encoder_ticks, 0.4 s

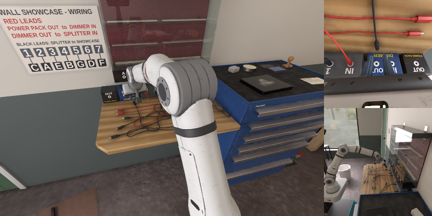R joints -19 26 87 -2 32 4, 714 222 55, 55 17 -82, -29 96 0, 23. Torso joints 283. Base. Camera 11 140 480, 80 -9 -59, -11 -99 0
1829,2340,3042,2020,2412,2091,23,283,0,0,2048

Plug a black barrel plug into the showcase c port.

1833,2356,3071,2035,2367,2066,23,283,0,0,2048
